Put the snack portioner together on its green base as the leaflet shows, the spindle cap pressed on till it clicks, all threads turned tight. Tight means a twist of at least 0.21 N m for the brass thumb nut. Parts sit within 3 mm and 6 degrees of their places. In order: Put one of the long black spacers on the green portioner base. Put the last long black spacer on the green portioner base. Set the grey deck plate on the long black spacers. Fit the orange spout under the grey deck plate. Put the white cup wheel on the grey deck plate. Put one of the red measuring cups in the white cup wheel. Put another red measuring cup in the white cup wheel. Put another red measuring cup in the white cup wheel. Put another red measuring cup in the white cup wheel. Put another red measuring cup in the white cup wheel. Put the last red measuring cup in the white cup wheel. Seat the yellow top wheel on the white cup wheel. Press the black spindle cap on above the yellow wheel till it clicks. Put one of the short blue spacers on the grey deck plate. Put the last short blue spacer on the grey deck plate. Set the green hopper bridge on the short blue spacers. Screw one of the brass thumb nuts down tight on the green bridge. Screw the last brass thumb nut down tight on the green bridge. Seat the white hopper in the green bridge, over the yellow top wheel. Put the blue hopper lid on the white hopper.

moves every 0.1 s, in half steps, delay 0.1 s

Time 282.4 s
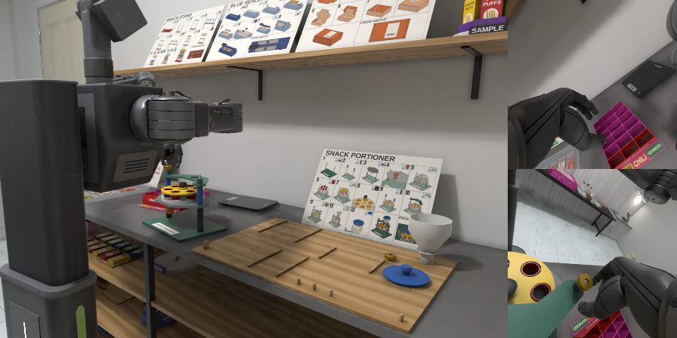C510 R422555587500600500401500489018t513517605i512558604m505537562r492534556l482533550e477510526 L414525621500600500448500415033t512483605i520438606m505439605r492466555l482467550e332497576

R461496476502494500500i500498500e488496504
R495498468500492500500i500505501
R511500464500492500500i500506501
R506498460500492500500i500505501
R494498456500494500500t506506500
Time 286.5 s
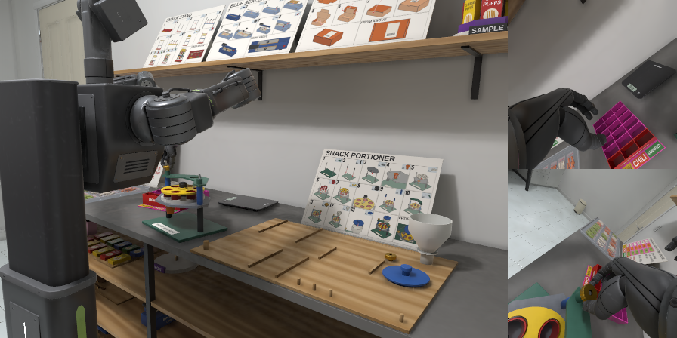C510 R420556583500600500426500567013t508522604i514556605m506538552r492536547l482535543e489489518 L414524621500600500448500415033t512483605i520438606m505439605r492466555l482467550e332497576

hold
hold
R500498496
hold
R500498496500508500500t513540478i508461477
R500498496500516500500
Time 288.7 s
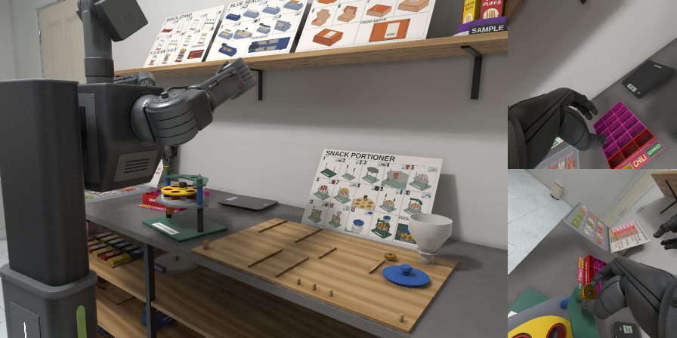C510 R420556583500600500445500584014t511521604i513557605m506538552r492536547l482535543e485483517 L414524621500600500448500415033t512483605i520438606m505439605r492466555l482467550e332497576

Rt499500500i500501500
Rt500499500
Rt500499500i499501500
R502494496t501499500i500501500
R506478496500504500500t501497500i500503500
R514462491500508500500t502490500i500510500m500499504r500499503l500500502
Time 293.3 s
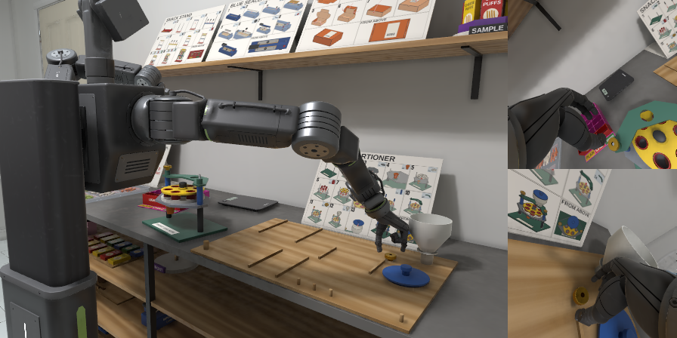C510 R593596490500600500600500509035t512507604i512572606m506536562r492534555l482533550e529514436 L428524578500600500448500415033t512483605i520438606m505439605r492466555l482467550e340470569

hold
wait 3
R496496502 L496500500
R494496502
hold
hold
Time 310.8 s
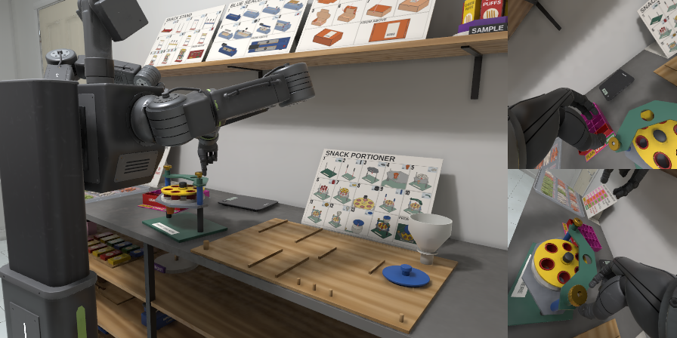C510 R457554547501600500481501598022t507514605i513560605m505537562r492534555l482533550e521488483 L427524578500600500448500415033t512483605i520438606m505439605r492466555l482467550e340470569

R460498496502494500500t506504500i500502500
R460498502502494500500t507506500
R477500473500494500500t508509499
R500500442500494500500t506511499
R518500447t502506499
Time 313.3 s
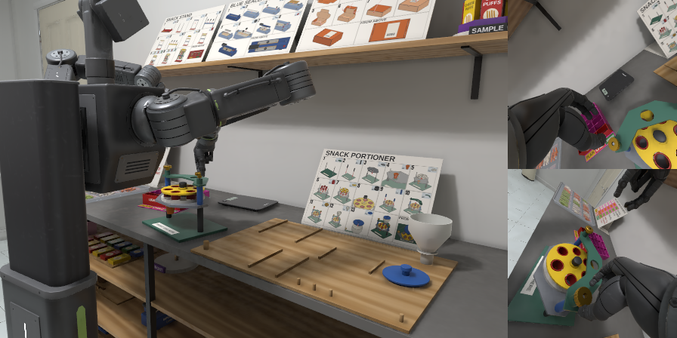C510 R454554545501600500466500594024t514512605i513562605m505537562r492534555l482533550e521488483 L428524578500600500448500415033t512483605i520438606m505439605r492466555l482467550e340470568

R481498473500494500500t505512498
R510500442500494500500
R528500449500494500500t497500500
R529498479500494500500t494495501e515498463
R528498509500494500500t494494501e503492484
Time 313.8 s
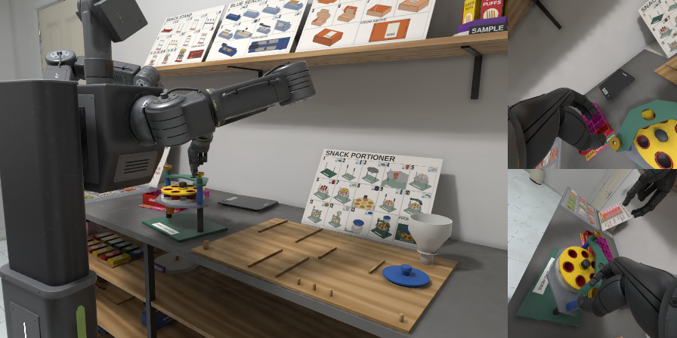C510 R453554539501600500462500593015t518522604i513564605m505537562r492534555l482533550e523488478 L427524578500600500448500415033t512483605i520438606m505439605r492466555l482467550e340470568

R531500517500496500500i499496500
R538500508500496500500i499494500
R538500502500496500500i499492500
R515500525500496500500i499491499
R486500553500494500500i499489499
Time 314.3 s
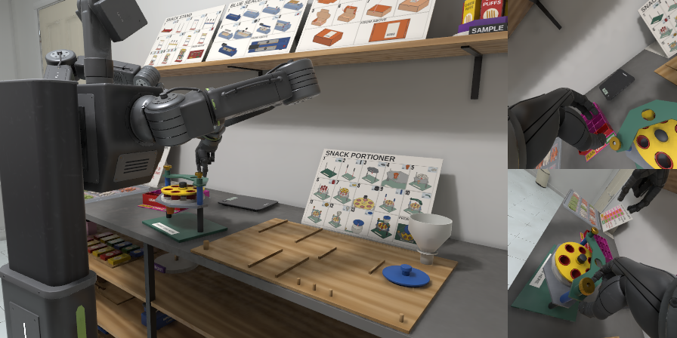C510 R460554542501600500459500591021t513517604i513566606m505537562r492534555l482533550e524488474 L427525578500600500448500415033t512483605i520438606m505439605r492466555l482467550e340470569

R470498543
R469498513500494500500i500501500
R471500485502494500500i500503500
R469500477502494500500i500503500
R463498485502494500500t506505500
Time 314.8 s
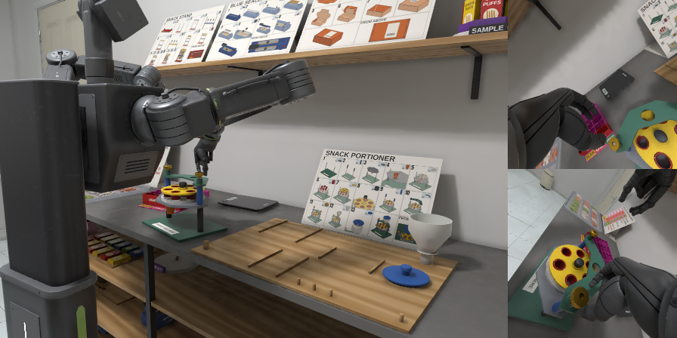C510 R455554547501600500455500589023t508513604i512560605m505537562r492534555l482533550e522487481 L427524578500600500448500415033t512483605i520438606m505439605r492466555l482467550e340470568

R462498492500494500500t507507500
R485498469500494500500t507509499e504494488
R514500443t505511499
R530500455500496500500
R531498485500494500500t498499500
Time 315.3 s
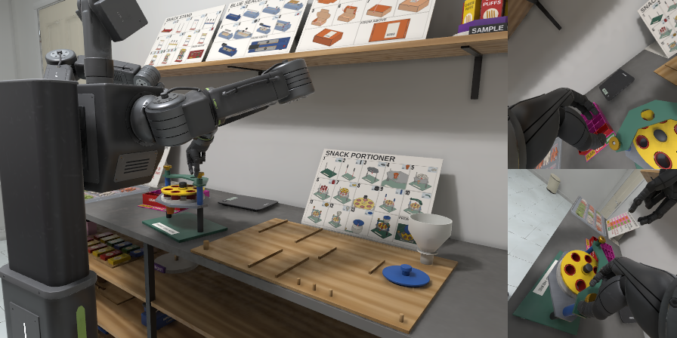C510 R452554540501600500451500587017t515520604i512561605m505537562r492534555l482533550e523487477 L427524578500600500448500415033t512483605i520438606m505439605r492466555l482467550e340470569

R527500513500494500500
R531500521500494500500t498497501
R537500515500496500500i499494500
R538500506500494500500t499499500i499492499
R511500528i500491500
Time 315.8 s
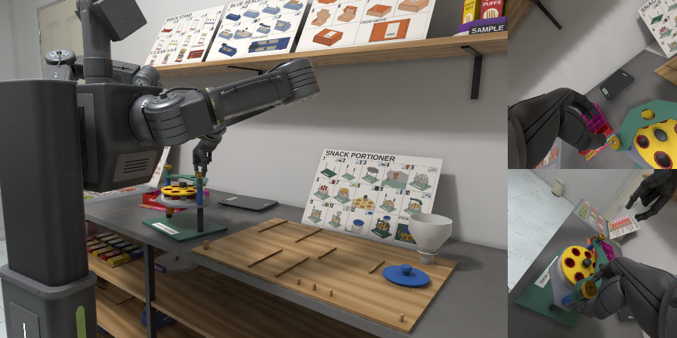C510 R458554542501600501447500585022t513517605i512567606m505537562r492534555l482533550e524488474 L427524579500600500448500415033t512483605i520438606m505439605r492466555l482467550e340470569

R478498551500494500500i501491499e474490561
R462498540
R466498507500494500500i500501500
R473500481500494500500i500503500
R473498473502494500500t503503500
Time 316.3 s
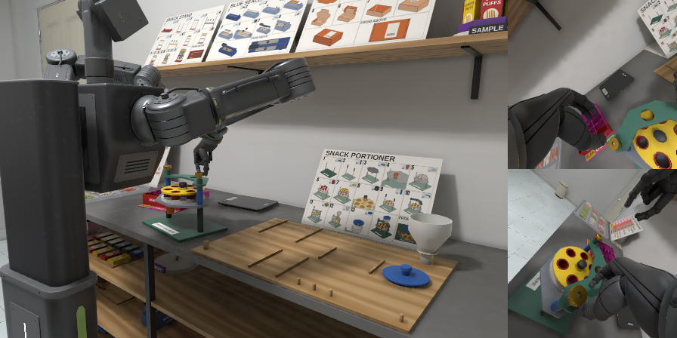C510 R456554548501600500444500583022t508514604i513559605m505537562r492534555l482533550e521486481 L427524578500600500448500415033t512483605i520438606m505439605r492466555l482467550e340470568

R465498479502494500500t507504500i500502500
R461498486500494500500
R489498466500494500500t509509500
R522500447500494500500t506511499
R538500458t502505500
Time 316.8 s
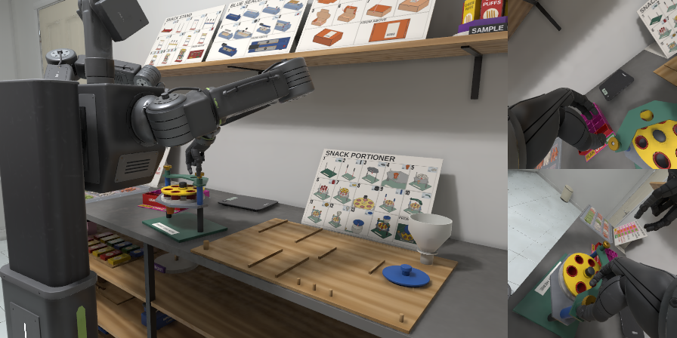C510 R451554542501600500440500580020t515517604i513562605m505537562r492534555l482533550e522487479 L427524578500600500448500415033t512483605i520438606m505439605r492466555l482467550e340470568

R532500491500494500500t498499500e509500474
R525500515t497497500e498496500
R525500525500494500500t497498500i499495500e498498502
R535500519500496500500t498499500
R537500513500494500500i499491499
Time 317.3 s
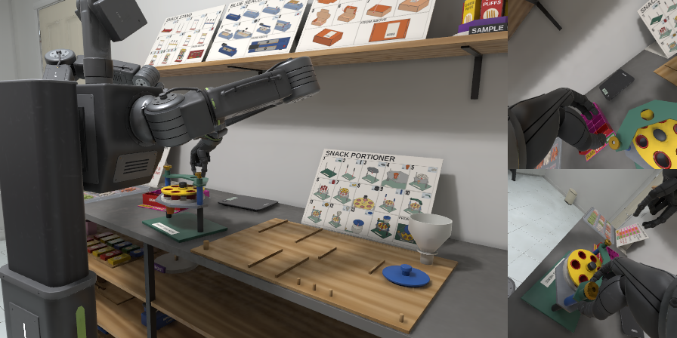C510 R457554542501600501436500577022t513518604i513568606m505537562r492534555l482533550e524487475 L427524578500600500448500415033t512483605i520438606m505439605r492466555l482467550e340470568

R507500528500494500500
R470500545500494500500i500491499
R455498534500494500500i500494499
R464498503i500501500
R475498479500496500500e496492502
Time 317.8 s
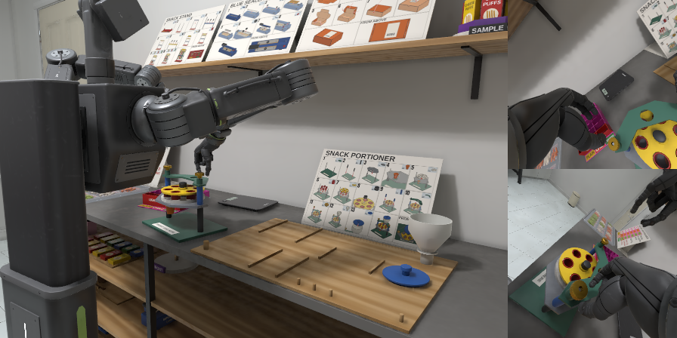C510 R456555548501600500433501574020t511515604i512558605m505537562r492534555l482533550e521487481 L427524578500600500448500415033t512483605i520438606m505439605r492466555l482467550e340470568

R477498471502494500500i500503501e496490500
R467498475t506505500
R465498479500494500500t508506500
R495500464500494500500t508509500
R530500451500494500500t506511500
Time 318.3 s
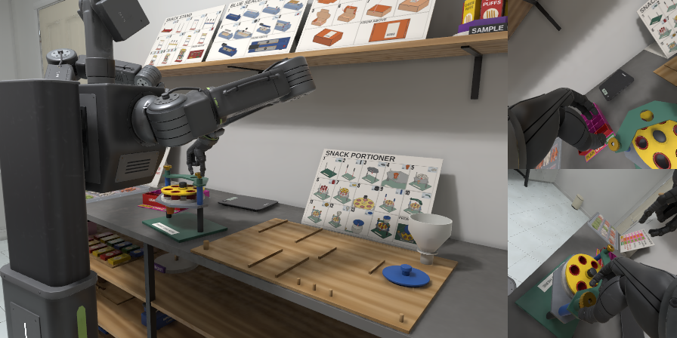C510 R451554543501600501430500572024t513512605i513561606m505537562r492534555l482533550e521485481 L427524578500600500448500415033t512483605i520438606m505439605r492466555l482467550e340470568

R543500466500494500500t501505500
R532500495t498499500
R521500519498494500500t497497500
R521500527500494500500
R533500523500494500500i499494499
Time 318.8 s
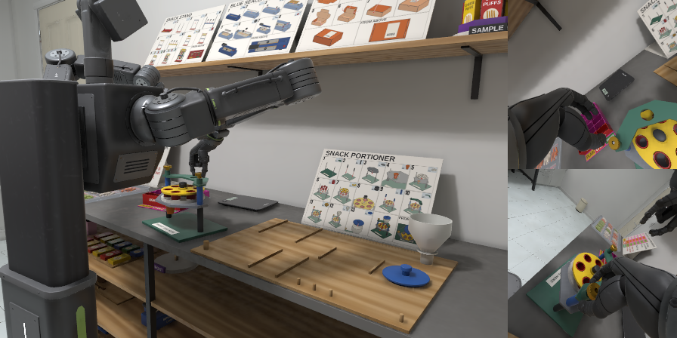C510 R456554540501600500427500568022t513518605i514567606m505537562r492534555l482533550e524488476 L427524578500600500448500415033t512483605i520438606m505439605r492466555l482467550e340470568

R539500512500496500500i499492499
R532500503i500491499
Ri501490499
Ri501491499
hold
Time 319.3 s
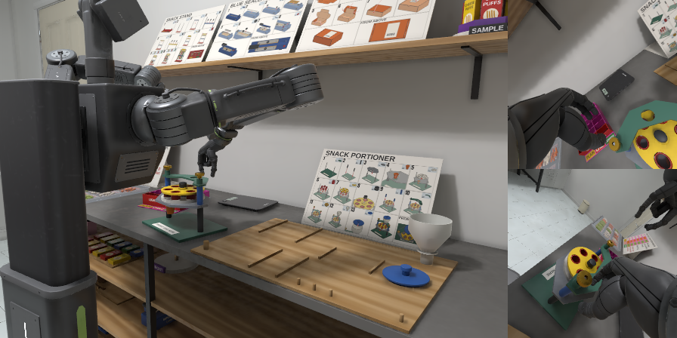C510 R462555543500600500425500567020t513517605i512562605m505537562r492534555l482533550e525490473 L427524578500600500448500415033t512483605i520438606m505439605r492466555l482467550e340470568

Ri501494499
hold
R482500509500498500500e491488522
R453500534500496500500i501498499
R441498538500494500500i501499500
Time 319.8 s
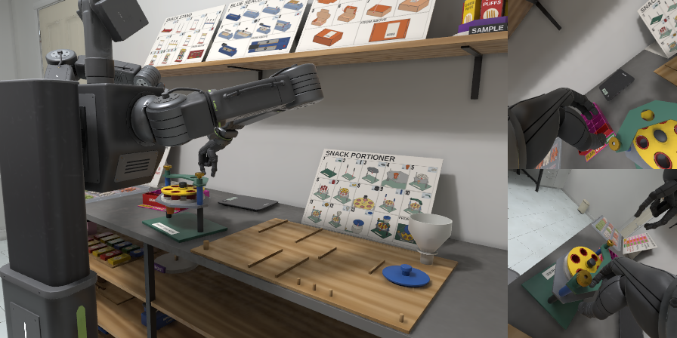C510 R461555544501600500425500566017t513517605i512557604m505537562r492534555l482533550e524489477 L427524578500600500448500415033t512483605i520438606m505439605r492466555l482467550e340470568

R453498514500494500500i501502501
R471498485502494500500i500504501
R481500469502494500500i499504501
R477500469502494500500t505504500
R465498475500494500500t507505500
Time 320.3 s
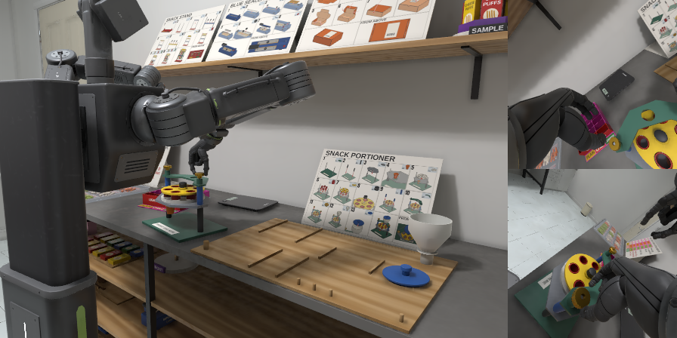C510 R454555546501600501422500563024t507512604i513561605m505537562r492534555l482533550e522488481 L428524578500600500448500415033t512483605i520438606m505439605r492466555l482467550e340470568

R481498473t508508500
R518498457500494500500t507510500e520508453
R545500462t504510499e527516437
R539500484500494502500t499501500e517514463
R524500511498494502500t497498500e504514500
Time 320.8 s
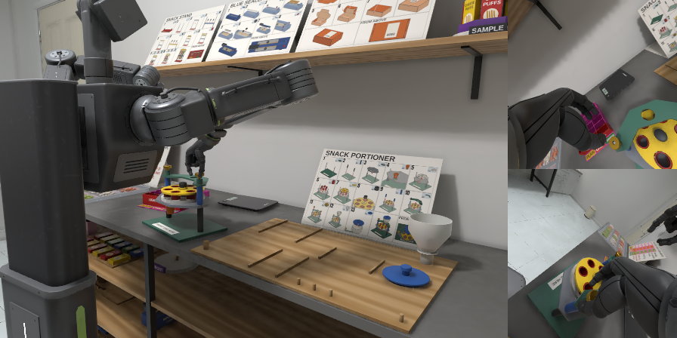C510 R455554539501600501420500560017t516520604i513562606m505537562r492534555l482533550e524489475 L427524578500600500448500415033t512483605i520438606m505439605r492466555l482467550e340470568

R515500527498494500500t497497500
R523500531500494500500i499495499
R533500525i499492499
R517500525500496500500i500491499
R475500535500496498500i500490498
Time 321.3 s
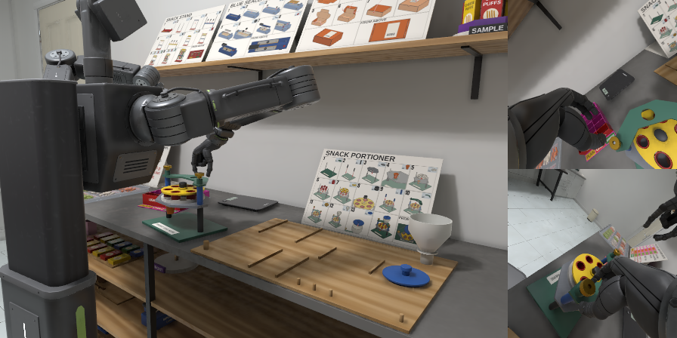C510 R460555544500600500417500556022t513518604i512567606m505537562r492534555l482533550e525492476 L427525579500600500448500415033t512483605i520438606m505439605r492466555l482467550e340470569

R449500530500494498500i501492498
R454498508502494498500i500499500
R475498483502494500500i500503501e496496504
R485498467502494502500e504494488
R481498465500494502500t505504500
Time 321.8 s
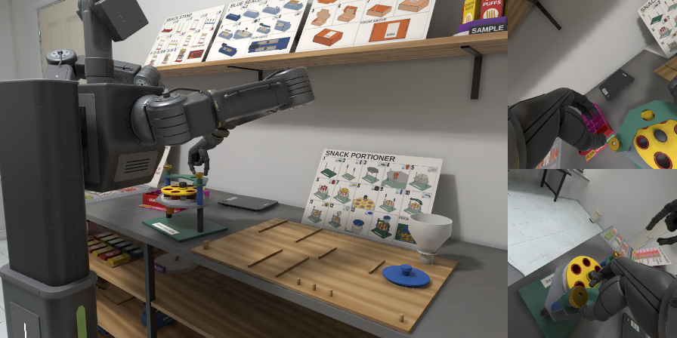C510 R454555547501600501415500552022t507514604i513560605m505537562r492534555l482533550e522491482 L427524578500600500448500415033t512483605i520438606m505439605r492466555l482467550e340470568

R469498469500494500500
R485500469500494500500t509508500
R524500461500494500500t507510499
R549500468t504509499
R542500490498494500500t499501500
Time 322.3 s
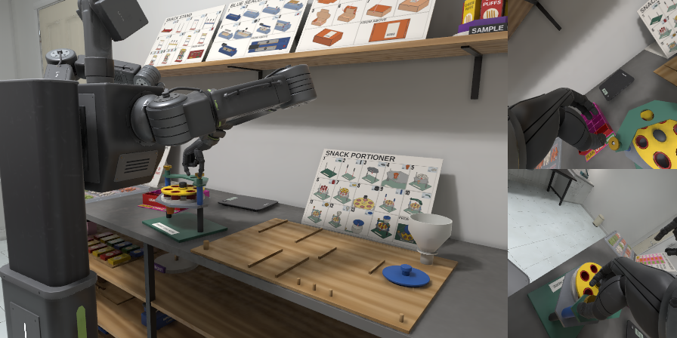C510 R453555540501600501413500549018t515519604i513561605m505537562r492534555l482533550e525492477 L427524578500600500448500415033t512483605i520438606m505439605r492466555l482467550e340470569

R523500515500494500500t497498500
R511500530500494500500
R517500533500496500500
R529500529500496500500i499493500e498508508
R513500527500494500500i499491499
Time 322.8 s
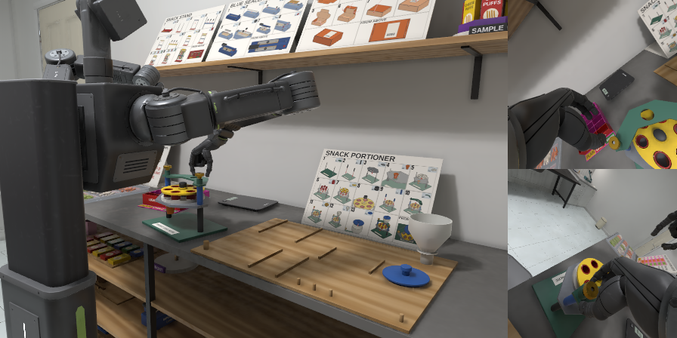C510 R458555543500600501411500545022t513518604i513568606m505537562r492534555l482533550e525495478 L427524578500600500448500415033t512483605i520438606m505439605r492466555l482467550e340470569

R469500531i500490499
R445498522500494498500i500491499
R456498502502494498500i500498500
R479498479502494500500i500502500
R489498466502494500500t501502500i500504500
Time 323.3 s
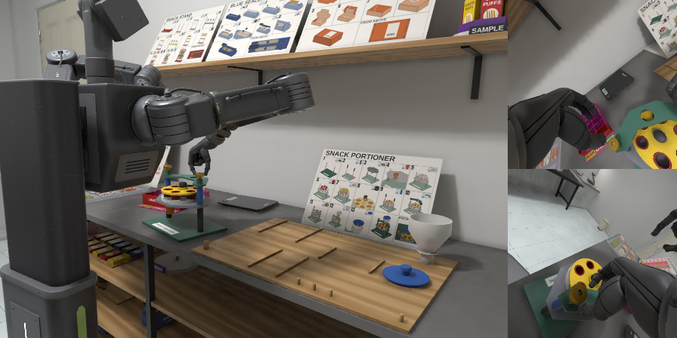C510 R454555548501600500409501541021t510514604i513558605m505537562r492534555l482533550e522494484 L427524578500600500448500415033t512483605i520438606m505439605r492466555l482467550e340470568

R484498463500494500500t504504500e502494492
R473498467500494500500t507506501e496488502
R489498468t508508500
R531500465500496500500t507511500
R553500474500494500500t504510499
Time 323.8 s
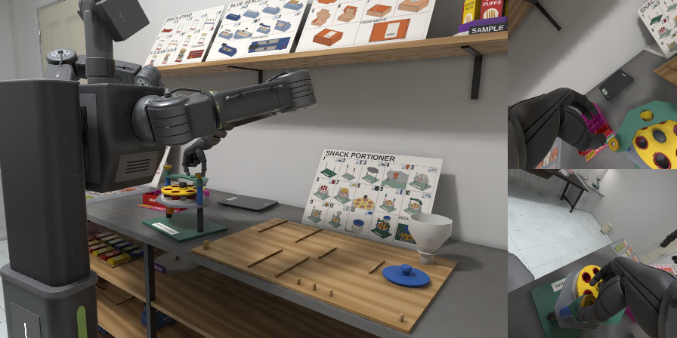C510 R451555541501600501407500537022t514515605i513562605m505537562r492534555l482533550e523493481 L427524578500600500448500415033t512483605i520438606m505439605r492466555l482467550e340470568

R542500496t499502500
R519500519498494500500t497498500
R507500532498494500500t497497500i500498500
R513500535500494500500i499495500
R525500533i499493500
